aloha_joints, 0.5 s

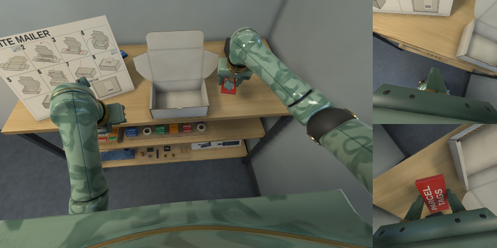R joints 51 25 -44 86 72 -116 -91, 571 -212 939, 30 -8 -95, 24 97 0, 55. L joints 11 -4 -8 131 53 -148 70, 413 197 960, 41 1 -91, 10 -99 3, 0. Torso joints 387. Base. Camera 117 -6 1407, 51 -4 -86, -8 -100 0
[0.184, -0.061, -0.146, 2.282, 0.923, -2.583, 1.229, 0.00, 0.886, 0.435, -0.766, 1.501, 1.257, -2.027, -1.595, 0.50, 0.387, 0.000, 0.000, 0.000]

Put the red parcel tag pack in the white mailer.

[0.186, -0.068, -0.142, 2.285, 0.926, -2.593, 1.229, 0.00, 0.960, 0.164, -0.874, 1.344, 1.179, -2.011, -1.606, 0.48, 0.385, 0.000, 0.000, 0.000]
